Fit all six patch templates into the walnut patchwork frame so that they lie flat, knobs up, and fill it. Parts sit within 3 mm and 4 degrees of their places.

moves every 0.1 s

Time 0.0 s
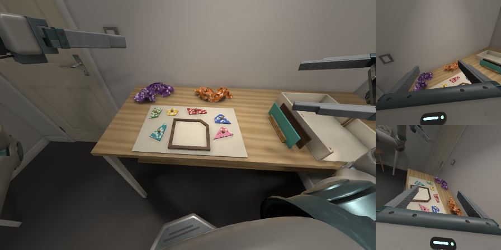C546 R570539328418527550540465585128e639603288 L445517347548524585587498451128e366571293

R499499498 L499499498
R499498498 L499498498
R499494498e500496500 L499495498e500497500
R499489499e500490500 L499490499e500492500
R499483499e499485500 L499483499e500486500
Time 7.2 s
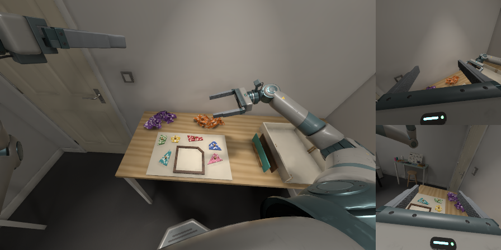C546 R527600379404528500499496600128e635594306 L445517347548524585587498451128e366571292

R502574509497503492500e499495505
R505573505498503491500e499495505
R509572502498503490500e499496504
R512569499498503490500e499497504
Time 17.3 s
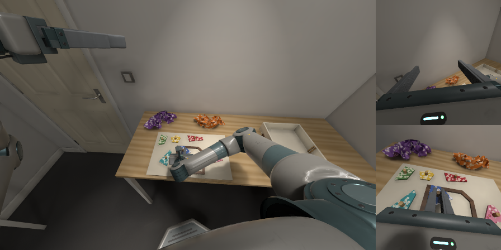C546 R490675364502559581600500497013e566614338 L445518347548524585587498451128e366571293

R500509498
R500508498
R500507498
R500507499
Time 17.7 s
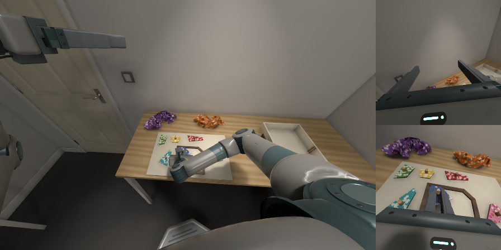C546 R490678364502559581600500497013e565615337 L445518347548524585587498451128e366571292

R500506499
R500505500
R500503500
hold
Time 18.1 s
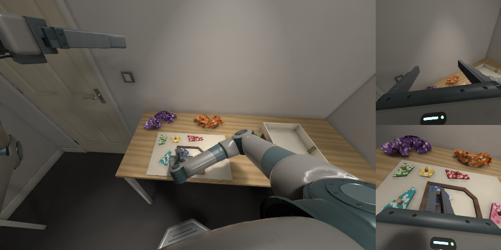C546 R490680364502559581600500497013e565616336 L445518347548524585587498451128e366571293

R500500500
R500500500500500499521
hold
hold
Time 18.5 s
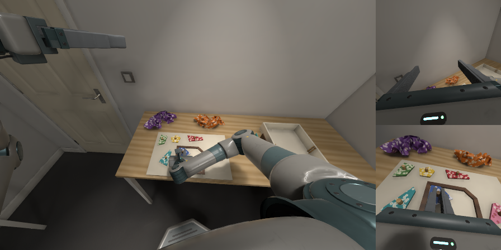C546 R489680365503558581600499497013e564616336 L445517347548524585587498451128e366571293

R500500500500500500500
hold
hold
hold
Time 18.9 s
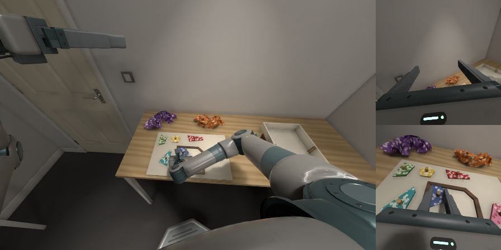C546 R489680365503558581600499497034e565616336 L445518347548524584587498451128e367571292

hold
R501490499e500494505
R503482502500499500500e504488509
R510477514500494500500
R518478527500488500500
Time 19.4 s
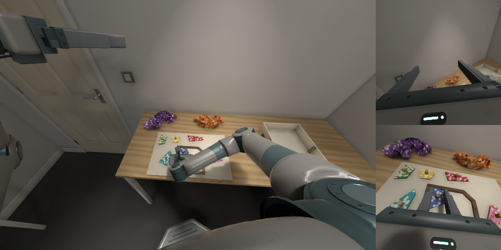C546 R490676366501558581600499499034e566613338 L445517347548524585587498451128e367571293

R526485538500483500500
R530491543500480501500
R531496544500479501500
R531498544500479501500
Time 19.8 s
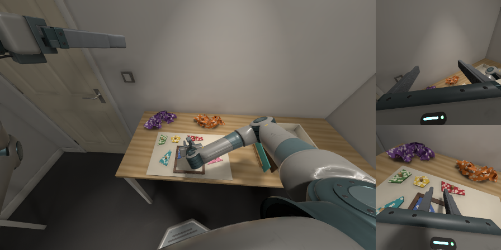C546 R497672377487558580599499517034e586599342 L445517347548524584587498451128e366571292

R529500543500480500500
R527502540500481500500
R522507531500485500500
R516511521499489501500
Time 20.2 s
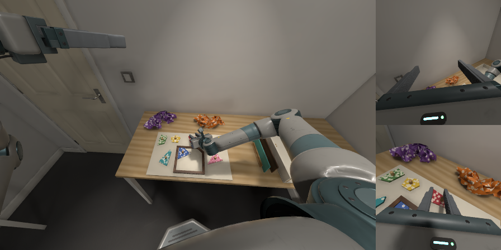C546 R508673393468558575592499540034e602588340 L445517347548524584587498451128e366571292

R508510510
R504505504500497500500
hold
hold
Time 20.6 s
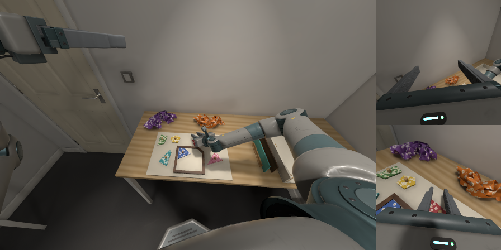C546 R510676396463558572589500545034e604588339 L445517347548524584587498451128e366571292

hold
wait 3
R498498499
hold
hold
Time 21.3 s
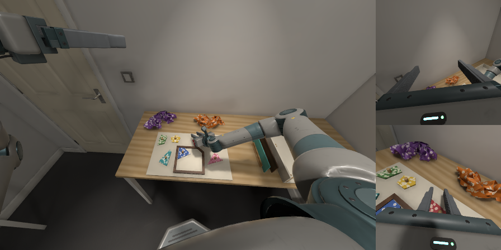C546 R510676396463558573589500545034e604588339 L445517347548524585587498451128e366571292

hold
hold
R509499489e507496498
R518499479
R526505471
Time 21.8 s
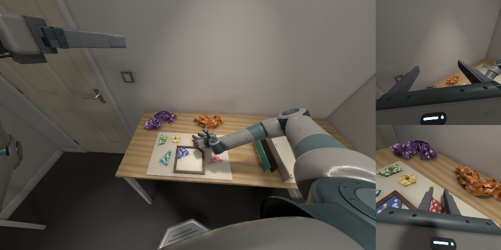C546 R512676394463558573589500545034e606587338 L445517347548524584587498451128e366571292

R526511471
R519516479
R510516489
R503512496
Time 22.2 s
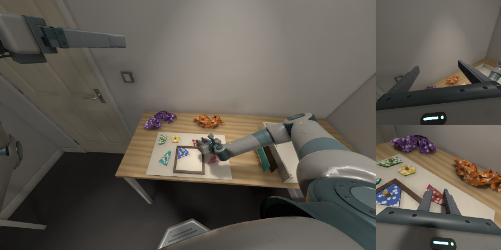C546 R518680387463558573589500545034e611589334 L445517347548524585587498451128e366571293

R500506498499500500500
hold
R500499499500500500475
hold
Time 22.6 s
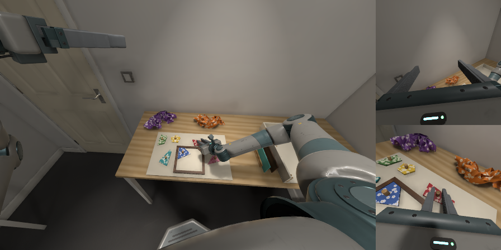C546 R519682386463559572589500545013e611590333 L445517347548524584587498451128e366571292

hold
hold
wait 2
R500489499500500500490
R499479497
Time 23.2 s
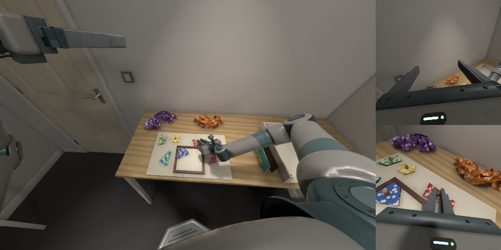C546 R519682386463559572589500545013e611590334 L445517347548524584587498451128e366571292

R495466487500501500500
R491461472500503500500
R485468456500505500500e492502504
R482482445500507500500e482517504
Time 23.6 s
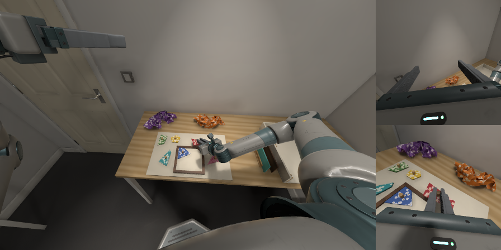C546 R516670379465559573590500543013e613587334 L445517347548524584587498451128e366571292

R480494438500508500500e472531503
R480498435500509500500
R479499434500509500500
R480500435500509500500
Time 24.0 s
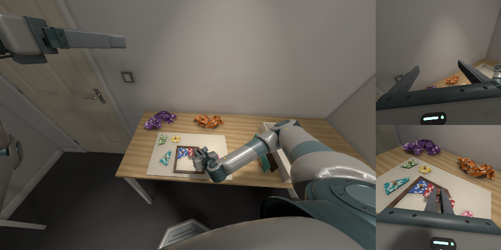C546 R509669356473559576594500533013e603599334 L445518347548524584587498451128e366571292

R482504441501508500500
R484508449501507500500
R489513464e470532490
R494515479500503500500e481519493
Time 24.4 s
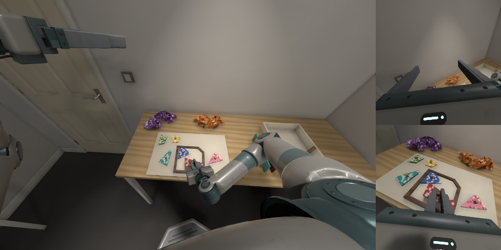C546 R504672340479559578597500526013e590614330 L445517347548524585587498451128e366571293

R498511491e492508497
hold
hold
R501500499
hold
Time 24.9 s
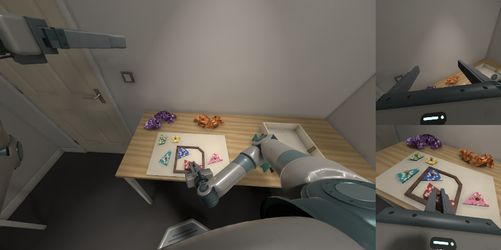C546 R504675339480559578597500525013e588616329 L445518347548524585587498451128e366571293

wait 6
R501503499
R501507499
R501509499
R500509499
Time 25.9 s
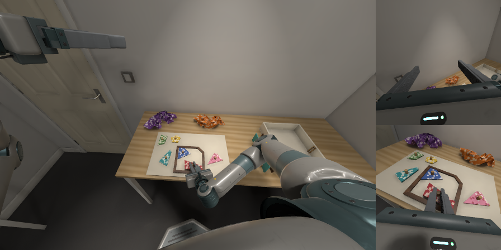C546 R504676339480559578597500525013e588617329 L445518347548524585587498451128e366571293

R500508499
R500507498
R501506498
R501504498
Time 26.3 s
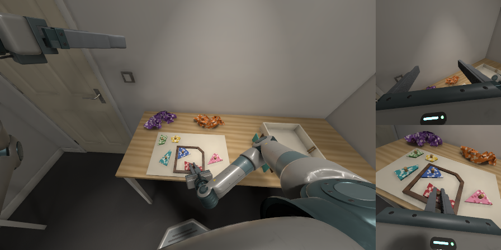C546 R504679339480559578597500525013e588618328 L445518347548524585587498451128e366571293

R501503498
R501501498
hold
R501500498500499500522
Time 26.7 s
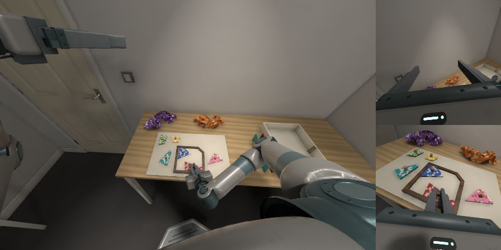C546 R504680339480559578597500525013e588618327 L445518347548524585587498451128e366571293

hold
hold
hold
hold
hold
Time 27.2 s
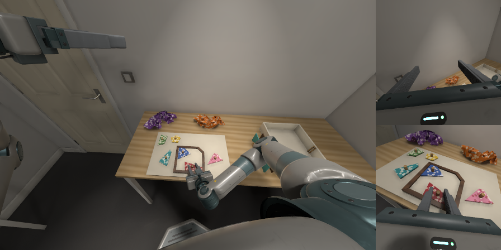C546 R504680338479559578597500526035e589618327 L445518347548524585587498451128e366571293

R499489500
R496480501500499500500
R480476507500495500500
R463478514500491500500
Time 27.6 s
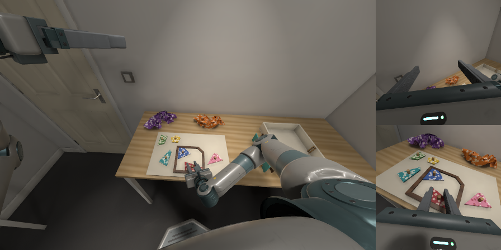C546 R501675340477559577596500529035e588617329 L445518347548524585587498451128e366571293

R447486520500487500500e472483525
R440492523501485500500e468482526
R437497523500484500500
R437498522500484500500
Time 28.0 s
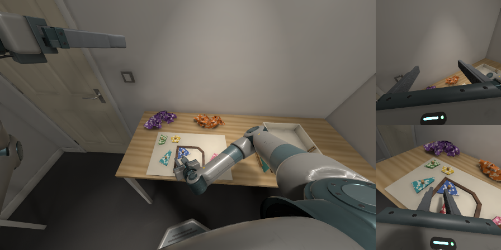C546 R481672347465559573590500544035e579611337 L445517347548524585587498451128e366571293

R440499522500484500500
R444501520500485500500
R456507516500488501500
R469511511500491501500
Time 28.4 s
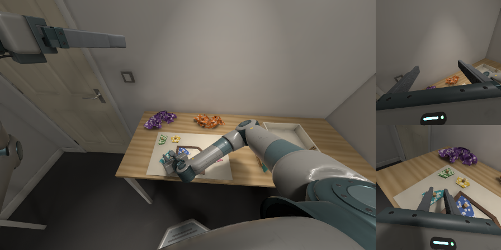C546 R464674354453559566582500558035e569606342 L445517347548524585587498451128e367571293

R484510505
R493505502
hold
hold
hold
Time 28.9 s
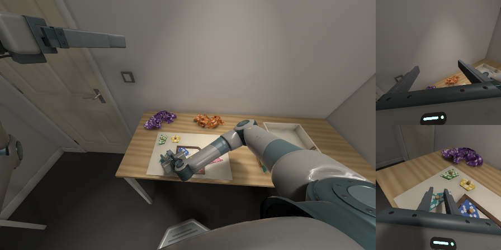C546 R460676355451558565580500560035e567606342 L445517347548524585587498451128e366571293

R501507499
R501514498
R501517498
R501514498
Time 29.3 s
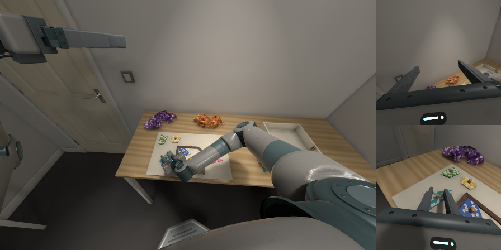C546 R461679355451558565580500560035e567608341 L445517347548524585587498451128e366571293

R501509498
hold
hold
R500499500500500500474
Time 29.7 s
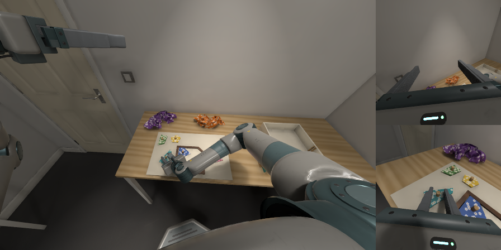C546 R461682355451558565580500560035e566610340 L445517347548524585587498451128e366571293

hold
hold
R501499499
hold
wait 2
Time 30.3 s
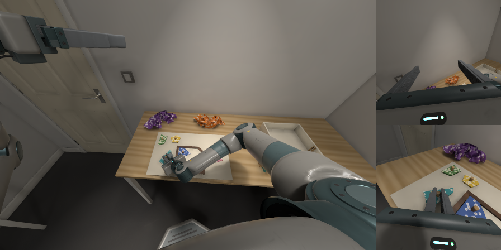C546 R461682355451558565580500560013e566610340 L445517347548524585587498451128e366571293

R501489499e499491506
R504479499
R515466499500499500500
R531462497500498500500
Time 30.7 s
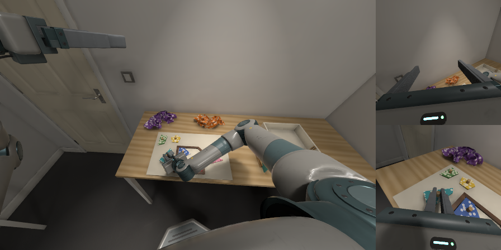C546 R463675355451558564580500561013e568606342 L445518347548524585587498451128e367571292

R548469497500496500500
R561483495500495500500
R568493495500495500500
R570498495500495500500
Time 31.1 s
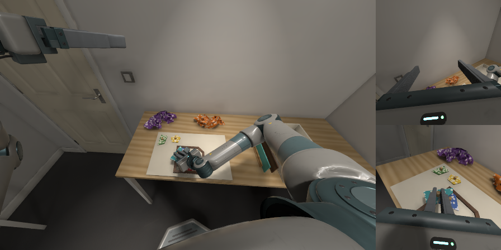C546 R480669354448559562577500564013e588598342 L445517347548524584587498451128e366571292

R570499495500495500500e573472479
R569500495500495500500e571471474
R563503495500495500500e564473472
R555508495500496500500e552480472
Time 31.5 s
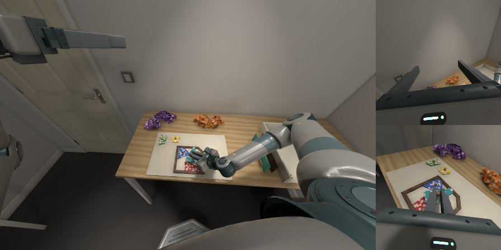C546 R505670353444559559572500569013e611589334 L445518347548524584587498451128e366571292

R538513496500497500500e533490479
R522515497e516499487
R509512499500499500500e505502495
hold
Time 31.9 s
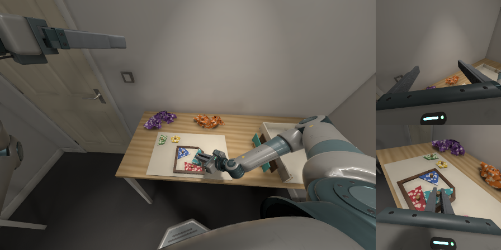C546 R512674352443559557571500571013e620587328 L445518347548524584587498451128e366571293

hold
hold
hold
hold
hold
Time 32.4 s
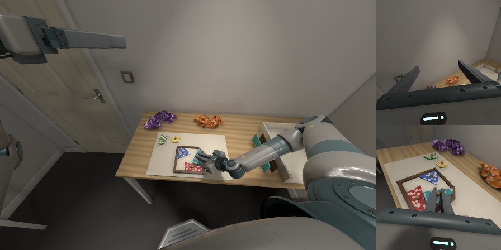C546 R513675352443559557571500571013e620587328 L445518347548524585587498451128e366571293

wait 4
R499499498
hold
hold
hold
R500503499
R499506499
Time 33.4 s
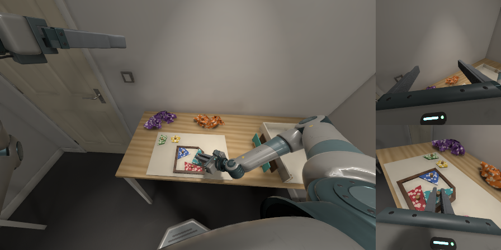C546 R512675352443559557571500571013e620588328 L445518347548524584587498451128e366571293

R499509499
R499509499
R500508499
R500506499501500500500
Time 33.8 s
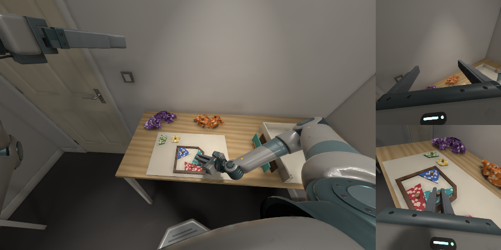C546 R512678352443559557571500571013e619590328 L445518347548524584587498451128e366571293

R501505499
R501504498
R503503497
R503501496
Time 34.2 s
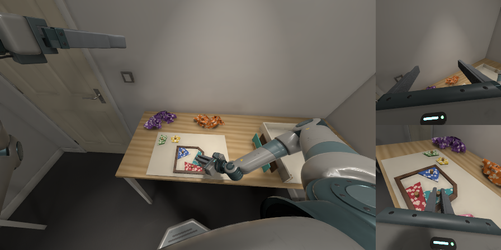C546 R513680352443558558571500571013e619591327 L445518347548524584587498451128e366571293

R503500496
R502499497500500500521
hold
R500499499
